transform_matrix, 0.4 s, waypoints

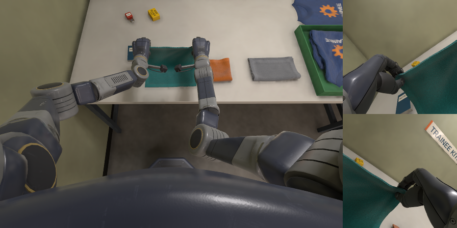R 692 -115 139, 64 0 -76, 76 0 64, 0, tips 16 44 123, 19 58 126, 4 57 125, -12 51 122, -27 53 109. L 690 117 139, 64 0 -76, -76 1 -64, 0, tips 16 -44 122, 23 -58 126, 4 -56 125, -13 -52 122, -27 -53 109. Base. Head 0 69. Camera 91 1 794, 36 0 -93, 0 -100 0
right matrix: 0.002 0.764 0.645 0.692 1.000 0.001 -0.004 -0.115 -0.003 0.645 -0.764 0.139; gripper: 0.000; thumb: 0.016 0.044 0.123; index: 0.019 0.058 0.126; middle: 0.004 0.057 0.125; ring: -0.012 0.051 0.122; little: -0.027 0.053 0.109
left matrix: -0.004 -0.765 0.644 0.690 -1.000 0.005 0.000 0.117 -0.003 -0.644 -0.765 0.139; gripper: 0.000; thumb: 0.016 -0.044 0.122; index: 0.023 -0.058 0.126; middle: 0.004 -0.056 0.125; ring: -0.013 -0.052 0.122; little: -0.027 -0.053 0.109
base: 0.000 0.000 0.000
head: -0.001 1.200

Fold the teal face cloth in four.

right matrix: 0.002 0.764 0.645 0.712 1.000 0.000 -0.004 -0.114 -0.003 0.645 -0.764 0.114; thumb: 0.018 0.067 0.112; index: 0.020 0.040 0.119; middle: 0.004 0.050 0.122; ring: -0.012 0.052 0.122; little: -0.027 0.054 0.109
left matrix: -0.004 -0.765 0.644 0.711 -1.000 0.005 0.000 0.116 -0.003 -0.644 -0.765 0.114; thumb: 0.018 -0.064 0.112; index: 0.020 -0.042 0.119; middle: 0.005 -0.049 0.122
